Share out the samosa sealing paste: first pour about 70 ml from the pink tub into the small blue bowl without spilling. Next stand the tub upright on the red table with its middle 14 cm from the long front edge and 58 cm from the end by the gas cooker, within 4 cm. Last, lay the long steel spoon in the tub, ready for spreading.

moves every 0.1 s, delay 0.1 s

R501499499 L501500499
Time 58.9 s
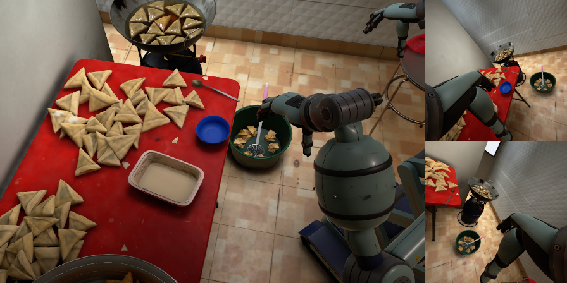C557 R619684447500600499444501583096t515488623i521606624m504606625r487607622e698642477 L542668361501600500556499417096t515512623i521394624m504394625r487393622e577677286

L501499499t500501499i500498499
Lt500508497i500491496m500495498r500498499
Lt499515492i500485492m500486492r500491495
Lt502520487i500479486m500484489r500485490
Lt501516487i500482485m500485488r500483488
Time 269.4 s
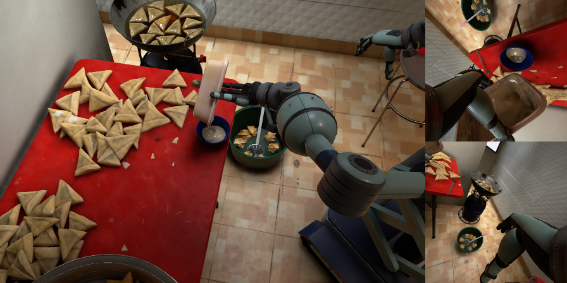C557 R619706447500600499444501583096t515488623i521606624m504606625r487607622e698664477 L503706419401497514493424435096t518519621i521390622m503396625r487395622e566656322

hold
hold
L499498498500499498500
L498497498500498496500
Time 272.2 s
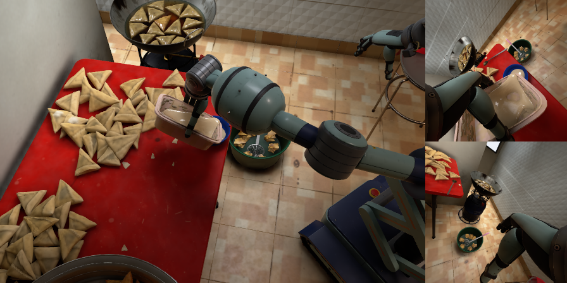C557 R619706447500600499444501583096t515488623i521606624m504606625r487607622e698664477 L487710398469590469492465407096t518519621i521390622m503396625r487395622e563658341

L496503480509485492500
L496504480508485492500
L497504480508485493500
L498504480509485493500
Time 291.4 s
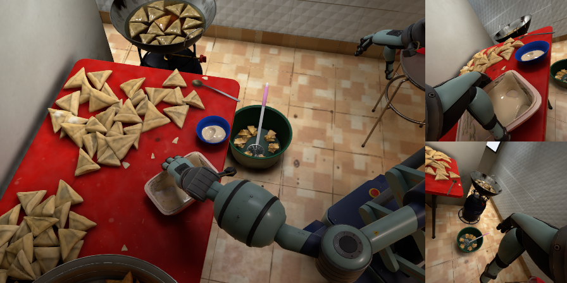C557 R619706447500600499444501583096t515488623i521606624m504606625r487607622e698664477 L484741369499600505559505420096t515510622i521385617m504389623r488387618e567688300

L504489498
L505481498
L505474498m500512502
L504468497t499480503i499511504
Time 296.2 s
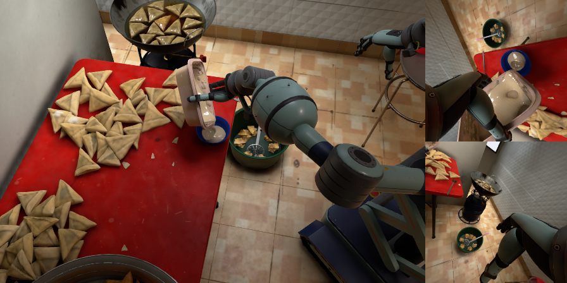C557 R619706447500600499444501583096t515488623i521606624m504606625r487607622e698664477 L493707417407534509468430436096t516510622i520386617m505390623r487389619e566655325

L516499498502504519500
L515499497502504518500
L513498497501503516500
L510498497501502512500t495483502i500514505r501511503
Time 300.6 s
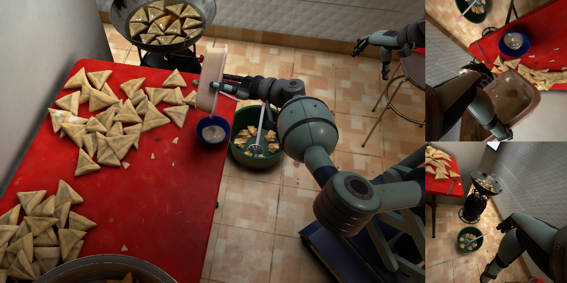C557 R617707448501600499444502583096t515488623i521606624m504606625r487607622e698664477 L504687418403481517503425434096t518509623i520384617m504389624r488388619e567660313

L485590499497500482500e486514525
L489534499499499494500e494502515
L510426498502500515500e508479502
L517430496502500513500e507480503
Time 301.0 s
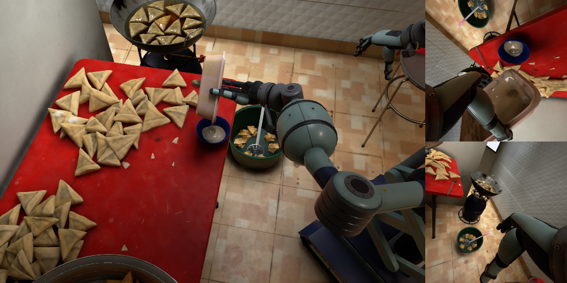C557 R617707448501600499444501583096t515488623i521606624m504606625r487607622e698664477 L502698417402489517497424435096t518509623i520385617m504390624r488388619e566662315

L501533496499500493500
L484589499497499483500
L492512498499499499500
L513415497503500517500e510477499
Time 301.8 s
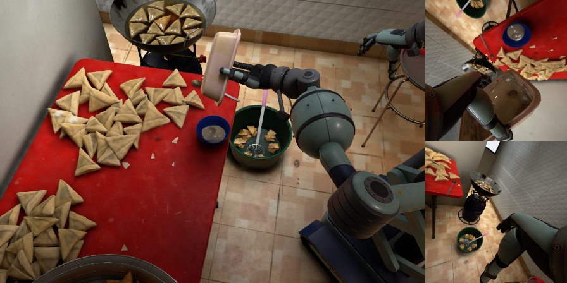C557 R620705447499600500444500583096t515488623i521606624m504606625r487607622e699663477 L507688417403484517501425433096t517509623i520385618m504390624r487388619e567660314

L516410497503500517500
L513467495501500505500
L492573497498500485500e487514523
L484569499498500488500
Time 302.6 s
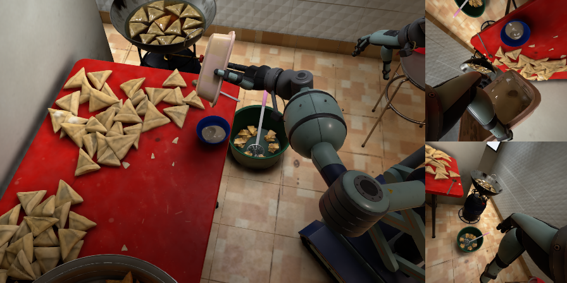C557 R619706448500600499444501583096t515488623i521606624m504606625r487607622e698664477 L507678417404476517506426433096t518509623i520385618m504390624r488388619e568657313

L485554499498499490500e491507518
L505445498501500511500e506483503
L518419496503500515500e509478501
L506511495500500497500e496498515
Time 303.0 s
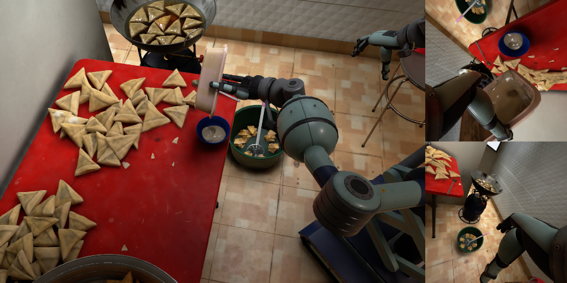C557 R617707448501600499444502583096t515488623i521606624m504606625r487607622e698664477 L504687418403482517502425434096t518509623i520385617m504390624r488388619e567660313

L485590499497500483500e486514526
L488533499499500495500e494502515
L510427497502500515500e509478501
L517430495502500512500e507480504
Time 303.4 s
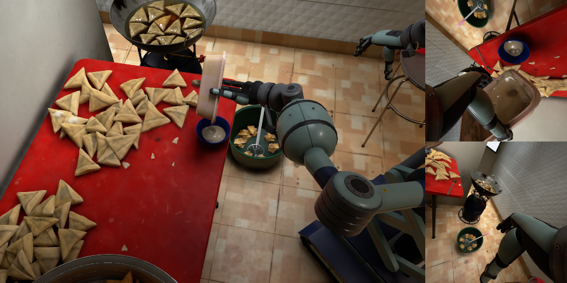C557 R617707448501600499444501583096t515488623i521606624m504606625r487607622e698664477 L502698417402488517498424435096t518509623i520385617m504390624r488388619e566662315

L501533496499499492500e493502518
L483588499497499483500
L492512499500500499500
L514415497503500517500
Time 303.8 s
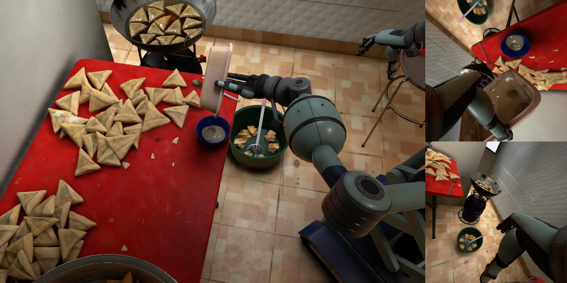C557 R619706447500600499444500583096t515488623i521606624m504606625r487607622e699664477 L504697417402489517497424435096t518509623i520385617m504390624r488388619e566661316

L515446495502500509500e504485507
L496554497498500489500e489510521
L483583499497500485500
L496490498500500503500
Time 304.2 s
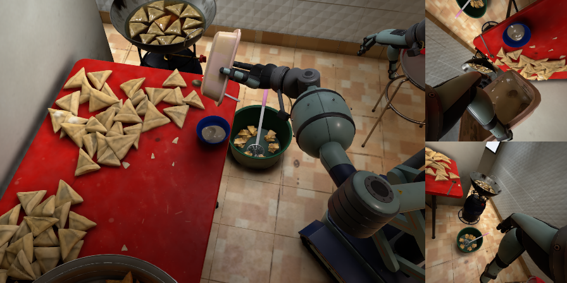C557 R621705447499600500444500583096t515488623i521606624m504606625r487607622e699664477 L507688417403483517501425434096t517509623i520385618m504390624r487388619e567660314

L516410497503500517500
L513466495501500505500e502488509
L492573498498499485500e486514524
L478605500497499480500e483520529
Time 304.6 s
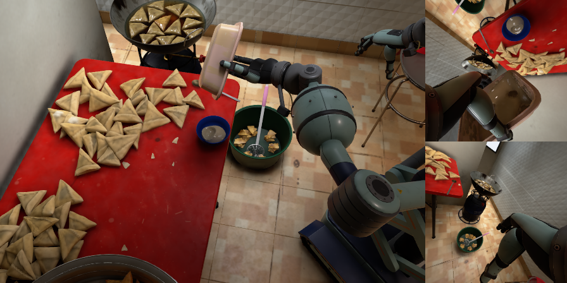C557 R620705447500600499444500583096t515488623i521606624m504606625r487607622e698664477 L508678417404477518506426433096t517509623i520385618m504390624r487388619e568657313

L487557500e491507520
L502510498
hold
hold
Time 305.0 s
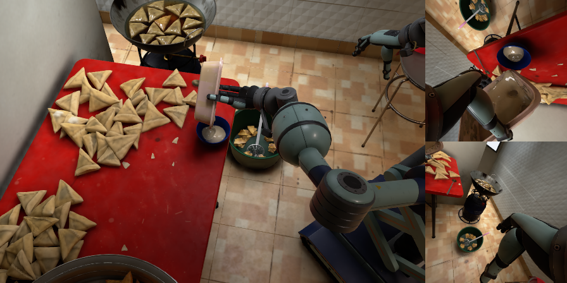C557 R619706448500600499444501583096t515488623i521606624m504606625r487607622e698664477 L502706418402494517493424435096t518509623i520385618m504390624r488388619e564664317

L497502498
hold
L502496498500500500500
hold
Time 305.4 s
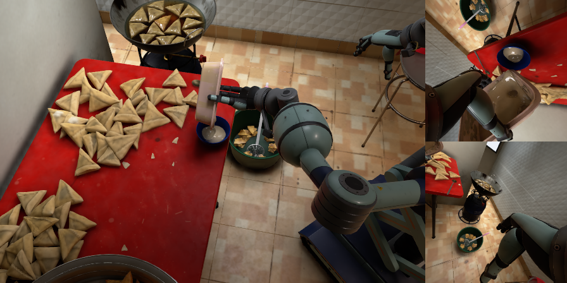C557 R618706448500600499444501583096t515488623i521606624m504606625r487607622e698664477 L502707417402495517493424435096t518509623i520385618m504390624r488388619e564664317

hold
L500500498
hold
hold
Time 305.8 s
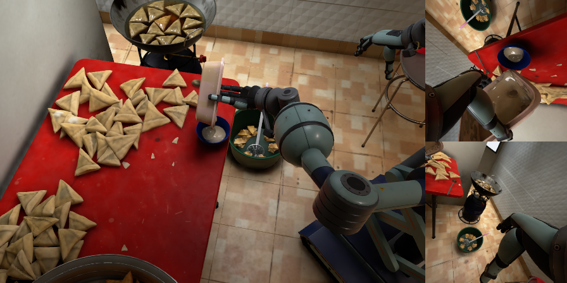C557 R619706447500600499444501583096t515488623i521606624m504606625r487607622e698663477 L502706417402495517493424435096t518509623i520385618m504390624r488388619e564664317

hold
hold
hold
hold
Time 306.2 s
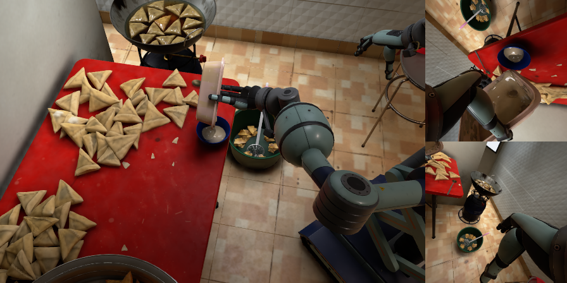C557 R619706447500600499444501583096t515488623i521606624m504606625r487607622e698663477 L503706417402495517493424435096t518509623i520385618m504390624r488388619e564664317

hold
hold
hold
hold
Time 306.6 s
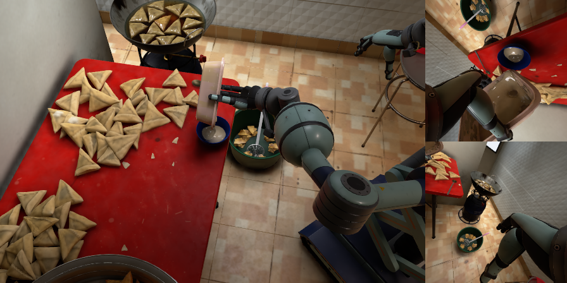C557 R619706447500600499444501583096t515488623i521606624m504606625r487607622e698663477 L503706417402495517493424435096t518509623i520385618m504390624r488388619e564664317

L503499498500500503500
L506490497501500507500
L512444496502500515500
L518392495504500523500e512473496
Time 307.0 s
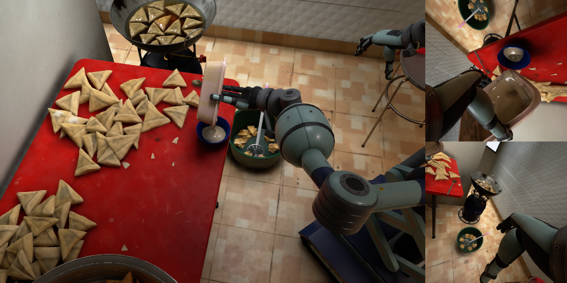C557 R619706447500600499444501583096t515488623i521606624m504606625r487607622e698664477 L504705417402491517496424435096t518509623i520385618m504390624r488388619e564664316

L513425495503500515500e507481503
L497529498499499494500e493504516
L485589500497499483500e486514525
L495518498499500497500
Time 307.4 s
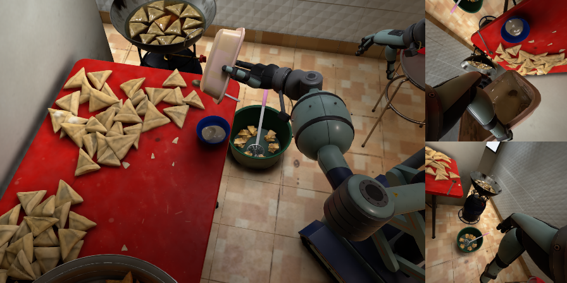C557 R620705447500600499444500583096t515488623i521606624m504606625r487607622e698664477 L508685417404476517507426433096t517509623i520385618m504390624r487388619e566661313

L513418496503501516500
L514440496502500511500
L497545497499499491500
L484584500497499484500e487515523
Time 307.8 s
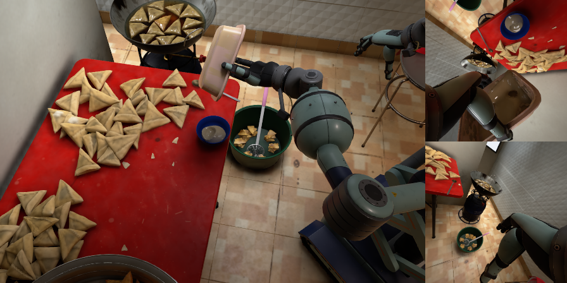C557 R620705447500600499444501583096t515488623i521606624m504606625r487607622e698663477 L509677417406471517510427432096t517509623i520385618m504390624r487388619e568659312

L495498498500500501500
L514413496503501517500
L513457495502500507500
L494565498498500487500
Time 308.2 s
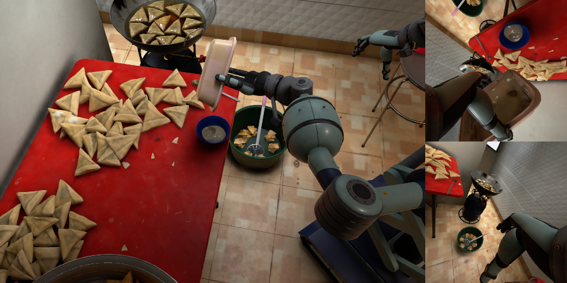C557 R618706448501600499444501583096t515488623i521606624m504606625r487607622e698664477 L507681417405472517509427433096t518509623i520385618m504390624r488388619e567660312

L485575500
L499476498500500505500e501491507
L516410496503500517500e509477500
L510478495501500503500e500492510
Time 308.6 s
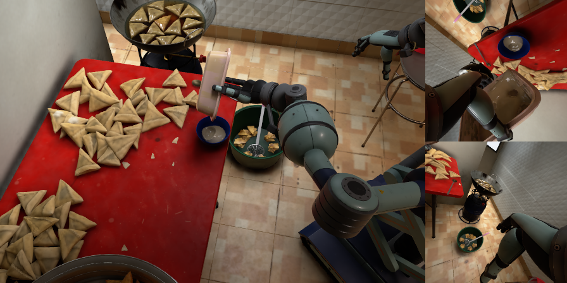C557 R617707448501600499444502583096t515488623i521606624m504606625r487607622e698664477 L504692417404479517504425434096t518509623i520385617m504390624r488388619e566662314

L489581498497499484500e487513525
L485561499498499489500e491507520
L504454498501500510500e505484504
L518414495503500516500
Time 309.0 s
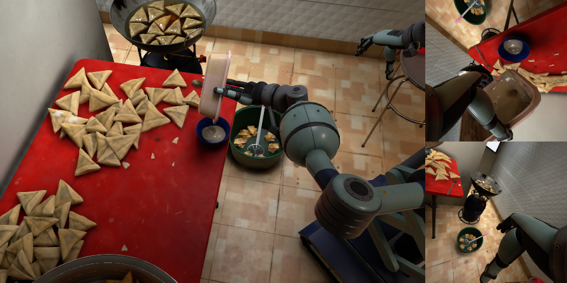C557 R618706447501600499444501583096t515488623i521606624m504606625r487607622e699664477 L504699417403484517501425434096t518509623i520385617m504390624r488388619e565664315

L507500495500500499500
L486588499497500483500
L487544500498499492500
L508435497502500513500e507481502
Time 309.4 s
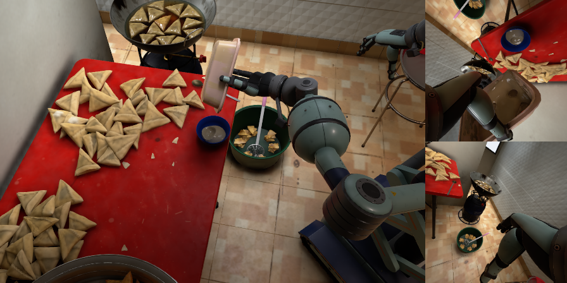C557 R620705447500600500444500583096t515488623i521606624m504606625r487607622e699664477 L506695417403482517502425434096t518509623i520385618m504390624r488388619e566663315

L517423495e507481501
L503522495500500495500e494502516
L484590499497499483500e486514525
L491522499499499496500e496499514
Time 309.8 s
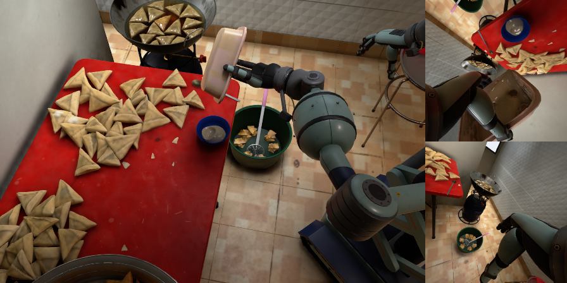C557 R621705447499600500444500583096t515488623i521606624m504606625r487607622e699664477 L509684416405475517507427432096t518509623i520385618m504390624r488388619e567661313

L512419497502500516500e509477500
L516438495502501511500
L498544496499500491500
L484585499497499484500
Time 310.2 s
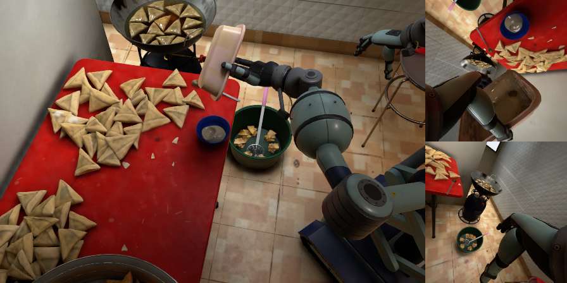C557 R620705447500600499444501583096t515488623i521606624m504606625r487607622e698664477 L509676417406471517510427432096t517509623i520385618m504390624r487388619e568659312

L495500499500499501500e499494511
L515412497503500517500e509477499
L513457495501501507500e503487506
L493564497498500487500e489509523
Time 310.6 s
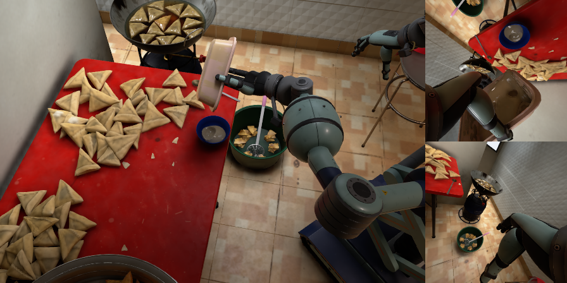C557 R618706448501600499444501583096t515488623i521606624m504606625r487607622e698664477 L507681417405472517509427433096t518509623i520385617m504390624r488388619e567660312

L484576499
L499476499500500505500
L516410497503500517500
L511477495501500504500
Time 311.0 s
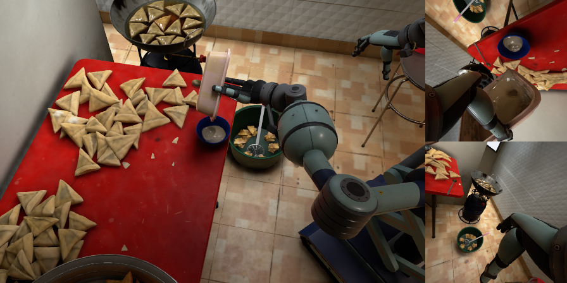C557 R617707448501600499444502583096t515488623i521606624m504606625r487607622e698664477 L504692417404480517504425434096t518509623i520385617m504390624r488388619e566662314

L490580498498500484500e487514524
L485562499498499489500e490511518
L503454497501500510500e505485504
L517414496502500516500e509476500
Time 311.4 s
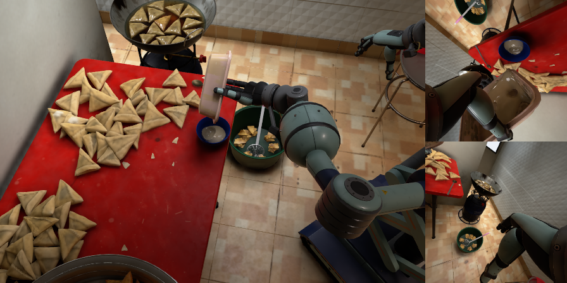C557 R618706447501600499444501583096t515488623i521606624m504606625r487607622e699664477 L504699417403484517501425434096t518509623i520385617m504390624r488388619e565664315

L507499495500500499500
L487589499497500483500
L487543499499499492500
L508435497502500513500e507480502
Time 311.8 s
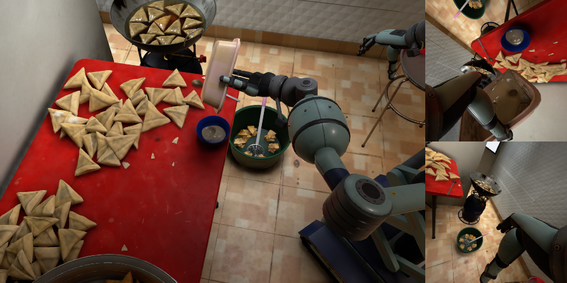C557 R620705447500600500444500583096t515488623i521606624m504606625r487607622e699664477 L506695417403482517502425434096t518509623i520385617m504390624r488388619e566663315

L517423495503500514500e507480502
L503523495499500495500e494501516
L484590499497500483500e487513525
L491523500499499496500e496499514
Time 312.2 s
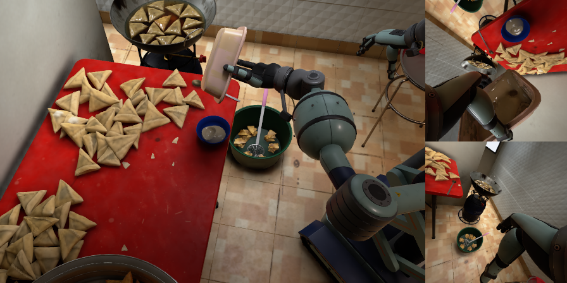C557 R621705447499600500444500583096t515488623i521606624m504606625r487607622e698664477 L509683416405475517507426433096t518509623i520385618m504390624r488388619e567661313

L512420497502500515500e509477501
L516438495502500511500e505482504
L498544496499500491500e492503519
L483586499497500484500e487514525
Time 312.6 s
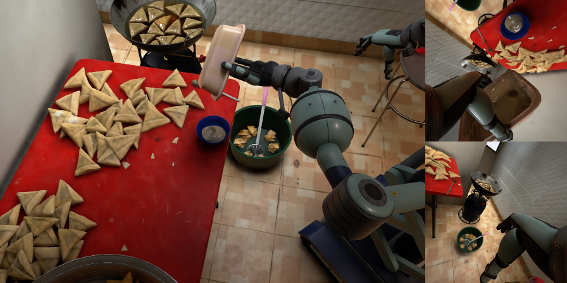C557 R620705447500600499444501583096t515488623i521606624m504606625r487607622e698663477 L509676417406471517510427432096t517509623i520385618m504390624r488388619e568659312

L494500499500500501500e499495510
L515413497503500517500e510475500
L514456495502500507500e503485508
L494565497498499487500e489509523
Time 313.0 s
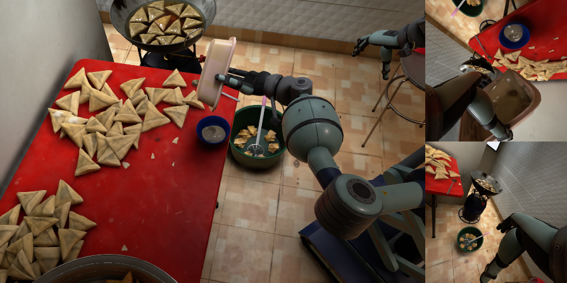C557 R618706448501600499444501583096t515488623i521606624m504606625r487607622e698664477 L507681417405472517509427433096t518509623i520385618m504390624r488388619e567660312

L479607500496499480500
L486563500498500489500
hold
L507493495500500500500
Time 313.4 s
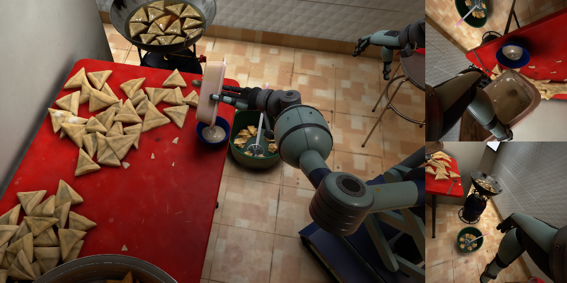C557 R618707448501600499444501583096t515488623i521606624m504606625r487607622e698664477 L502707418402489517497424435096t518509623i520385618m504390624r488388619e564665317

L502497496
hold
hold
hold
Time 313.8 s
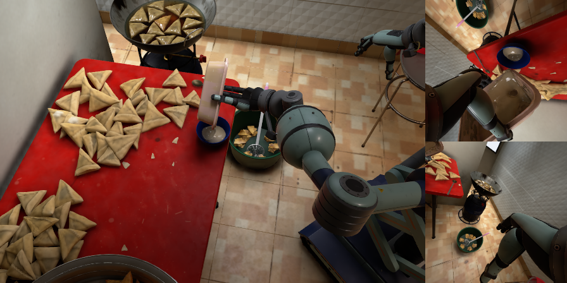C557 R619706447500600499444501583096t515488623i521606624m504606625r487607622e698664477 L504706417402490517496424435096t518509623i520385618m504390624r488388619e564665317

L503496496
L502496496
L501497496
L501497497
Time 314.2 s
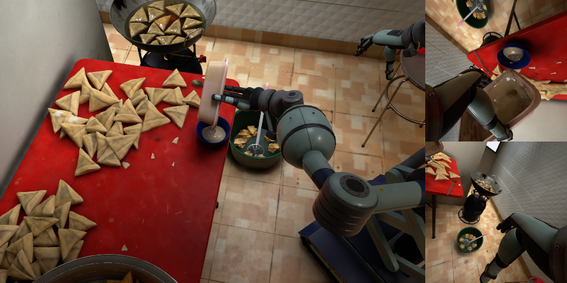C557 R619706447500600499444501583096t515488623i521606624m504606625r487607622e698664477 L504706417402490517497424435096t518509623i520385618m504390624r488388619e564665316

hold
hold
hold
hold
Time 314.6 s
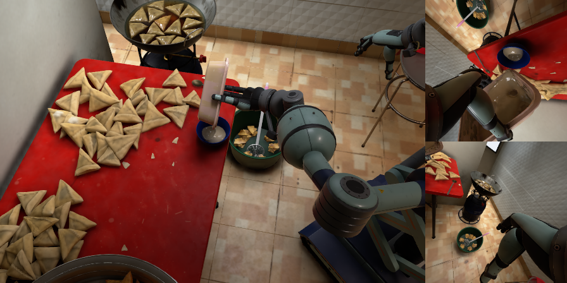C557 R619706447500600499444501583096t515488623i521606624m504606625r487607622e698664477 L504706417402490517496424435096t518509623i520385618m504390624r488388619e564665316

hold
hold
hold
hold
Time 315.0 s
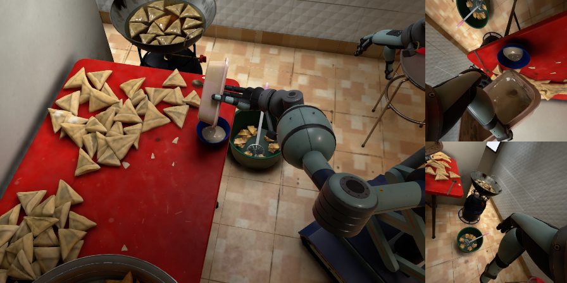C557 R619706447500600499444501583096t515488623i521606624m504606625r487607622e698664477 L504706417402490517497424435096t518509623i520385618m504390624r488388619e564665316

L504499497501500504500
L508490497502500509500
L513444496503500516500
L518392495503500523500e510475496
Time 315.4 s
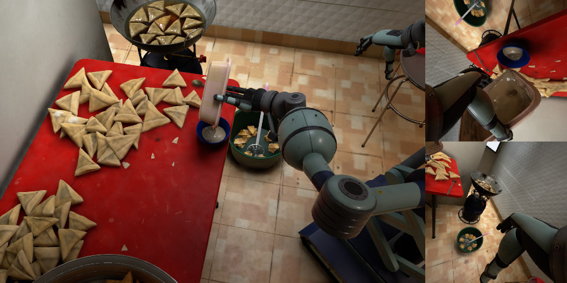C557 R619706447500600499444501583096t515488623i521606624m504606625r487607622e698664477 L506704416403484517501425434096t518509623i520385618m504390624r488388619e564666315

L513425495502500515500
L497530498499500494500
L485590500498500483500
L495518498500499497500
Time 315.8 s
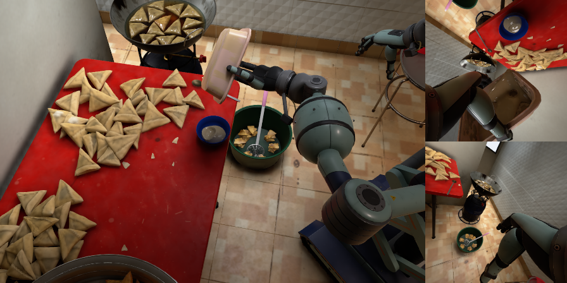C557 R620705447500600499444500583096t515488623i521606624m504606625r487607622e698664477 L510684416406470517511427432096t518509623i520385618m504390624r488388619e566663312

L512418496502500516500e508477501
L514439496502500511500e504483504
L497547497499500490500e492505519
L485585499497499484500e488512524
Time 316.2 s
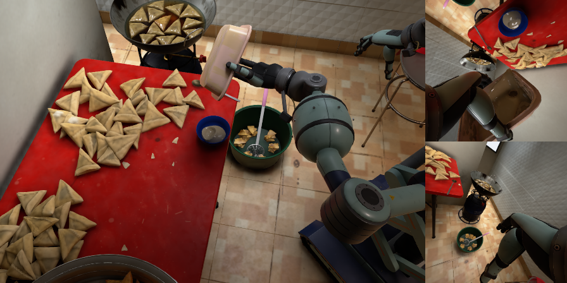C557 R620705447500600499444501583096t515488623i521606624m504606625r487607622e698663477 L511676416408464517515429432096t517509623i520385618m504390624r488388619e567662311

L496498498499499501500
L514411496503500517500
L512457495502501507500
L493566498498500487500
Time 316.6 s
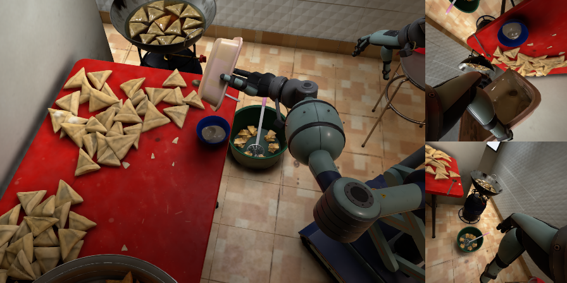C557 R618706448501600499444501583096t515488623i521606624m504606625r487607622e698664477 L509679416407466516514428432096t518509623i520385617m504390624r488388619e567662312

L484577500
L500480498500500505500e501492507
L517407496503500518500e508479498
L511467494501500505500
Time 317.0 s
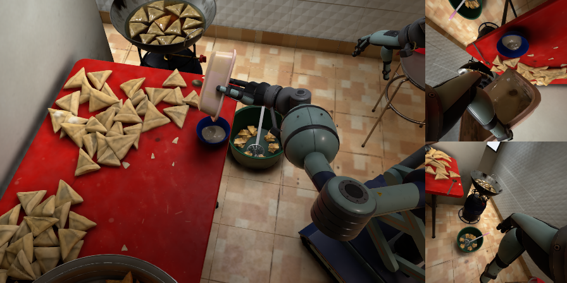C557 R617707448501600499444502583096t515488623i521606624m504606625r487607622e698664477 L506691417405473517509426433096t518509623i520385617m504390624r488388619e566664313

L490572498498500485500
L484576500
L501477499501500506500
L517406496503500518500e509475500
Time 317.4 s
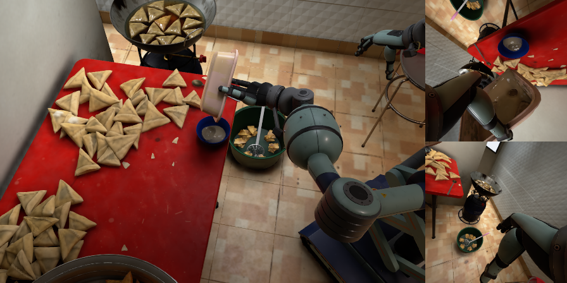C557 R618706447501600499444501583096t515488623i521606624m504606625r487607622e698664477 L506698416404478517505425434096t518509623i520385617m504390624r488388619e565665314

L511468494501500505500e501489508
L490574498498500485500e489510523
L484577500497499486500e489510522
L501476498500499506500
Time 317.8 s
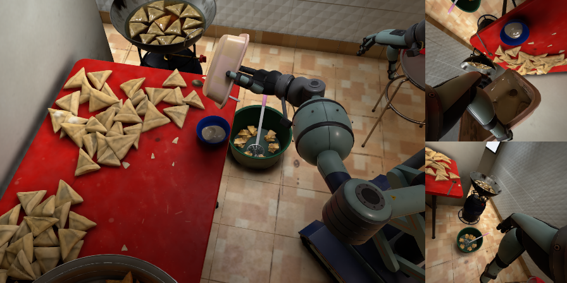C557 R620705447500600500444500583096t515488623i521606624m504606625r487607622e699663477 L509690416405473517508427432096t517509623i520385618m504390624r488388619e565664313

L517405495503500518500
L510468495501500505500
L490574499498500485500
L484576500
